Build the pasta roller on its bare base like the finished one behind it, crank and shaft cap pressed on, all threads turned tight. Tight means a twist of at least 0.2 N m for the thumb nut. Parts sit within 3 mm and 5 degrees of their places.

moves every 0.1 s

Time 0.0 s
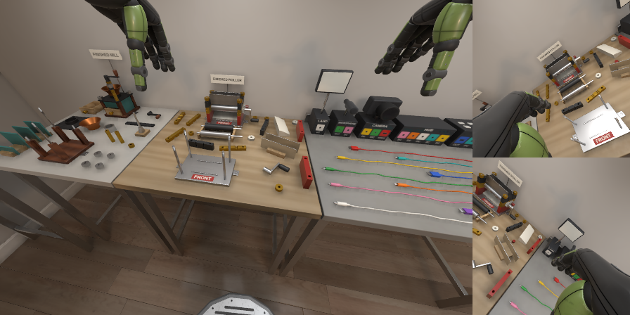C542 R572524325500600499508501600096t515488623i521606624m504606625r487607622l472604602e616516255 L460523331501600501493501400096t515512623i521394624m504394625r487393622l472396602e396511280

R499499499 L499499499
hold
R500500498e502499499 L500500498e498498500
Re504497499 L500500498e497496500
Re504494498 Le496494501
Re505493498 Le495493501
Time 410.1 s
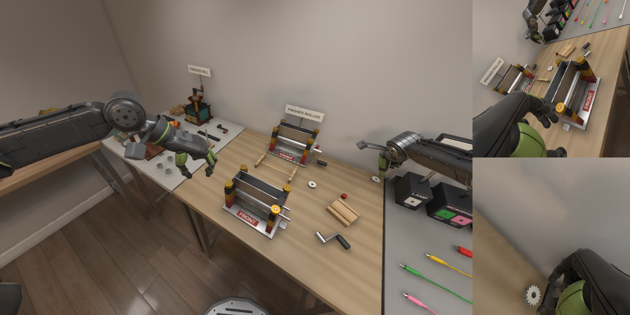C542 R646626361521597485556501583022t514521624i515573625m507544574r490540566l479539560e616555274 L469585327501600501405501469036t515479625i524428625m506427626r490459566l479461560e382548284

R499498499501500499500 L452492515500490500500
L452492515500490500500e484499475
L452492515500489501500
L452492515500489501500
L454493515500490500500
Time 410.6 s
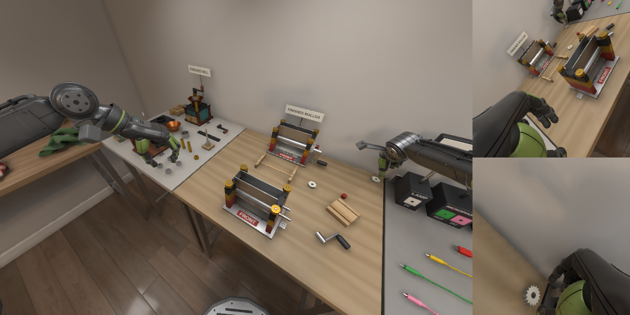C542 R646626361522596485556500583022t514521624i515573625m507544574r490540566l479539560e617555274 L442581335501600501413501451036t515479625i524428625m506427626r490459566l479461560e373550270

L458493513500491500500
L467494510500492501500
L477496506500494501500
L489497503
hold
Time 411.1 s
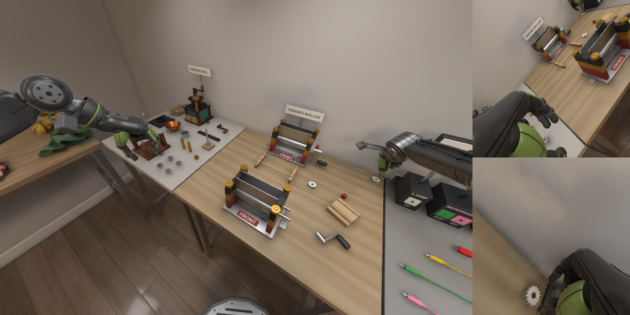C542 R646626361522596485556500583022t514521624i515573625m507544574r490540566l479539560e617555275 L429579340501600501419501442036t515479625i524428625m506427626r490459566l479461560e371551265

hold
L500499499
hold
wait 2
L501499498
hold
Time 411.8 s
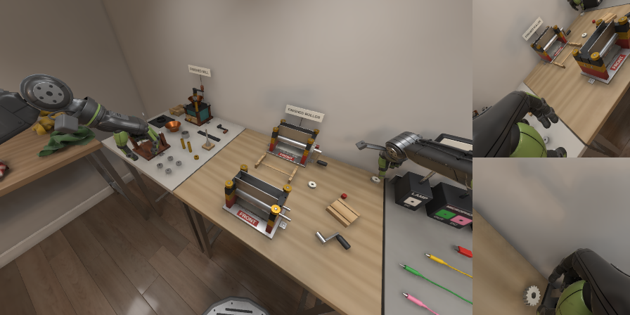C542 R646626361522596485556500583022t514521624i515573625m507544574r490540566l479539560e617555274 L429579340500600501419501442036t515479625i524428625m506427626r490459566l479461560e371551265

hold
hold
R500507499
R500514499
R500516498
R500515498
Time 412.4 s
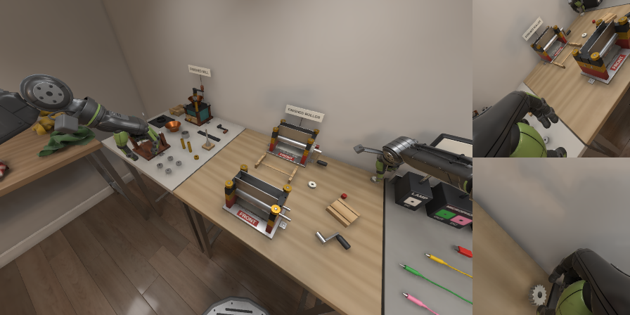C542 R647631361522596485556500583022t514521624i515573625m507544574r490540566l479539560e616557275 L429579340500600501419501442036t515479625i524428625m506427626r490459566l479461560e371551265

R500513498
R500509498
R499504499
R499501499
hold
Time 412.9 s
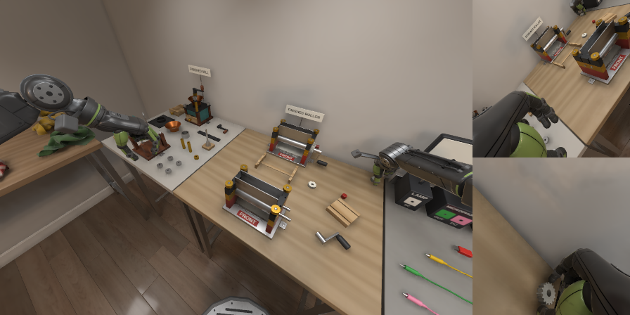C542 R647635361522596485556500583022t514521624i515573625m507544574r490540566l479539560e615560276 L429579340500600501419501442036t515479625i524428625m506427626r490459566l479461560e371551265

Rt501504500i500495500
hold
hold
Rt500504500i500495500
Ri500495500
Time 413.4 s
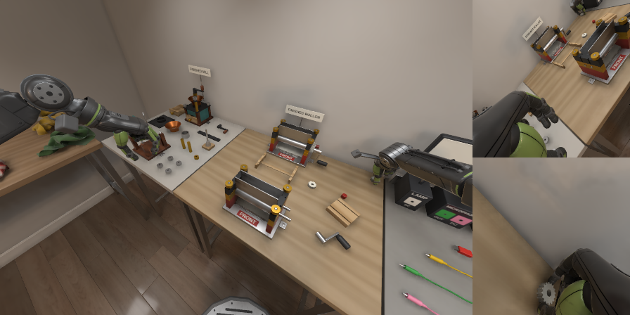C542 R647635361522596485556500583016t515525624i515569626m507544574r490540566l479539560e615560276 L429579340500600501419501442036t515479625i524428625m506427626r490459566l479461560e371551265

Rt500503500i500495500
Rt501500500
R500500499t501503500i501495499
Rt501508498i502491497m500500497r500500497l500501498
Rt501512497i502488496l501500497
Ri501490497m500500497r500500497l501501497
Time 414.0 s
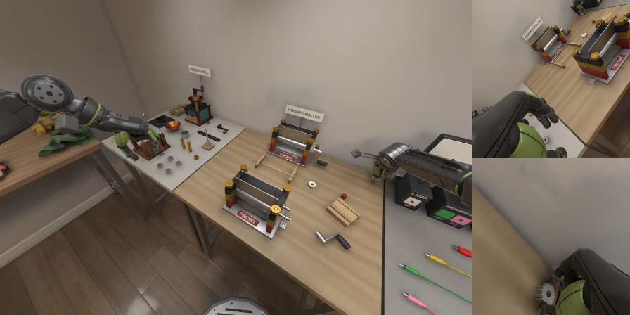C542 R647635361522596485556500583014t514526624i516565625m507544572r490540564l479540558e615560276 L429579340500600501419501442036t515479625i524428625m506427626r490459566l479461560e371551265

Rm500500497r500500497l501501498
Rm500500497r500500497l501500498
Rm500500497r500500497l500500498
hold
Rm500500497r500500497l500500498
hold
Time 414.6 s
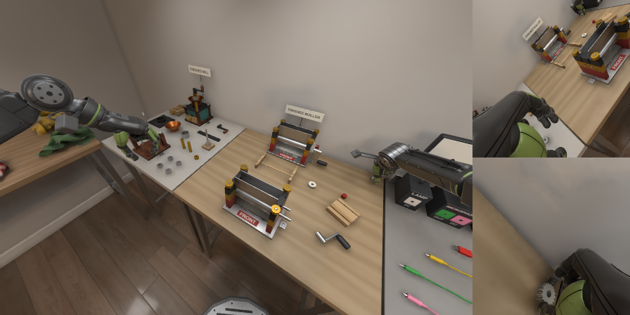C542 R647635361522596485556500583013t514526624i515565625m507544567r491540559l479540554e615560276 L429579340500600501419501442036t515479625i524428625m506427626r490459566l479461560e371551265

R500498499t502511498m500500497r500501498l500501498
R500489500e500493500
R498479499t502510498i501492498m500501498r499501499l500501498e502486499
R487473493500503504500t501506499i501496500r499501499l500501499e506485492
R476472486500506509500t501505499i501497500m500501500r499502500e510484486
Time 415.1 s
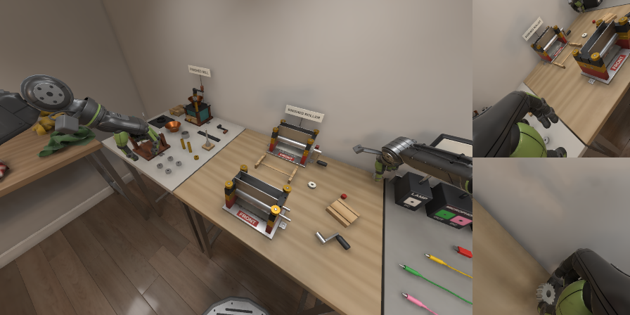C542 R644629360520597485557501582014t515526624i515566625m507545564r490541557l478541551e617555274 L429580340500600501419501442036t515479625i524428625m506427626r490459566l479461560e370551265

R466473481499508513500i501495499m500500502r500501501l500500501
R461474478499509515500t501506499i501493498
R459476477499509516500t501507498i501492498m500500501
R459477477498510516500t500509498i501491498m500500499r500501499
R459477477498510517500t500510498i501490498m500500498r500501498l500500499
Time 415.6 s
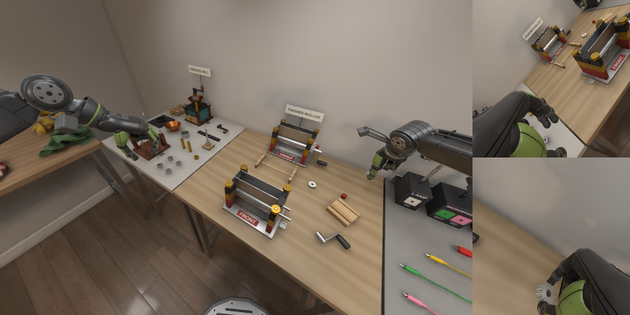C542 R623615349491598483568519571014t515526624i515566625m507545565r490542558l478541552e623548264 L429579340500600501419501442036t515479625i524428625m506427626r490459566l479461560e371551265

R458476476499510517500t500511497i501489497e507492484
R459477476499510517500t501511497
R459477476498510517500
R458477476498509516500
R458477476499509516500
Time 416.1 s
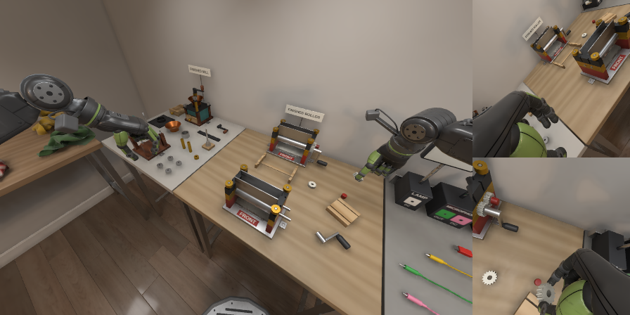C542 R599603337459590486570541558013t515526624i515565625m507545563r490543556l478541551e627546256 L429579340500600501419501442036t515479625i524428625m506427626r490459566l479461560e371551266

R458478476499510517500
R458478476498510517500
R458477476498510517500e503496489
R458477476499509517500
R458478476499509517500
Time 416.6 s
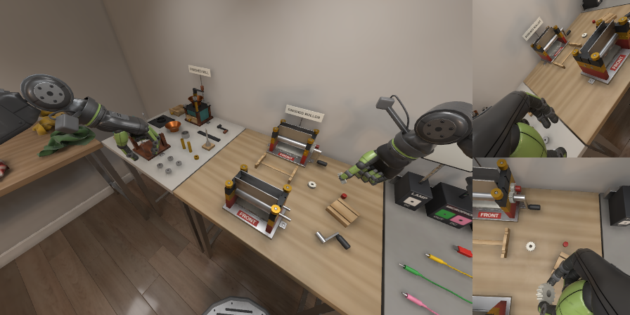C542 R575591324432573495564562545013t515526624i515565625m507545563r490543556l478541551e629546248 L429579340500600501419501442036t515479625i524428625m506427626r490459566l479461560e371551266

R459480476499510517500
R461484478499510517500
R465491480499509516500
R471502482498509517500
R477513485499510517500
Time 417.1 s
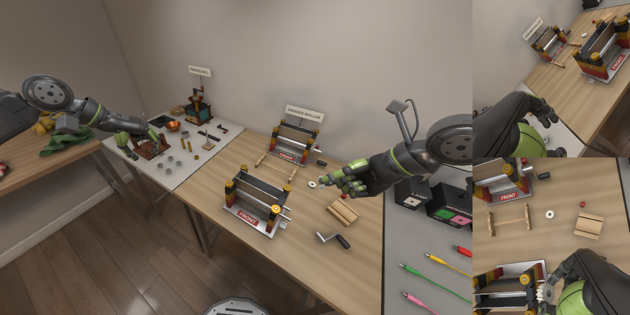C542 R554584314414550508549581532013t515526624i515565625m507545563r490543556l478541551e631548242 L429580340500600501419501442036t515479625i524428625m506427626r490459566l479461560e371551266

R483525488499510517500
R489534491499509516500
R495544494499509516500
R499551496499509516500
R501553497499509515500
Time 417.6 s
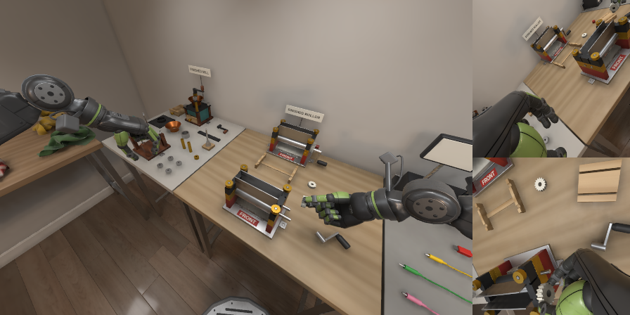C542 R548604311405521524527593523013t515526624i515565625m507545563r490543556l478541551e632556234 L429580340500600501419501442036t515479625i524428625m506427626r490459566l479461560e371551266

R500549499499509513500
R496534502500506509500
R493519504500503504500e499502517
R494508503500502501500t501509498i501492498m500501499
R498501501500501500500t501506499i501495499
